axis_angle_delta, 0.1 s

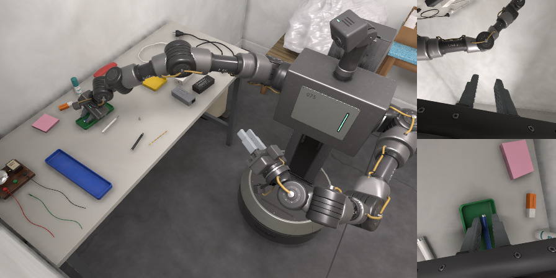R 573 -821 26, 23 -49 -84, -4 -87 50, 21. L 511 -143 324, -42 -90 11, 78 -30 54, 29. Camera 1033 42 969, -54 -32 -78, -55 84 4

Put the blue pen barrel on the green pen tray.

right position: 0.0 0.0 0.2; rotation: -0.95 -0.11 -0.29 0.1; gripper: 2.1
left position: 0.0 0.0 0.0
